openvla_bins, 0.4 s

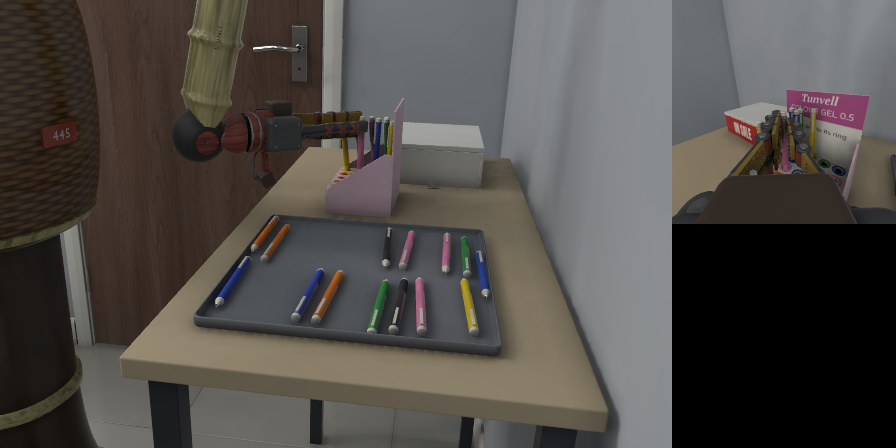R 32 -170 1110, 87 -13 48, 49 30 -82, 9. Base. Camera 347, 2 -94 -34

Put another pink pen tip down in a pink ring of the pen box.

128 128 128 128 128 128 47 128 128 128
